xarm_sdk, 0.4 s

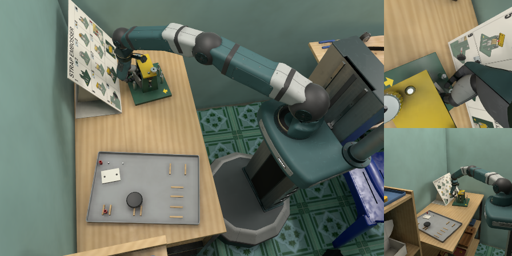R 465 -525 70, -53 -25 -81, 78 24 -58, 6, tips 15 32 124, 15 63 125, 7 43 73. Base. Camera 614 303 1083, -25 -43 -87, -93 37 8
arm.set_servo_cartesian([465.5, -524.8, 70.3, -144.3, 3.7, 110.1])
arm.set_gripper_position(55)
arm.move_thumb(15.2, 31.6, 123.8)
arm.move_index(15.3, 62.5, 124.7)
arm.move_middle(6.6, 43.1, 73.0)
base.move(0.0, 0.0, 0.0)

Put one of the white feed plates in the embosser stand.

arm.set_servo_cartesian([464.4, -525.0, 60.4, -144.4, 3.7, 110.1])
arm.set_gripper_position(80)
arm.move_thumb(15.1, 30.1, 124.0)
arm.move_index(15.0, 63.9, 124.9)
arm.move_middle(6.7, 43.3, 73.0)
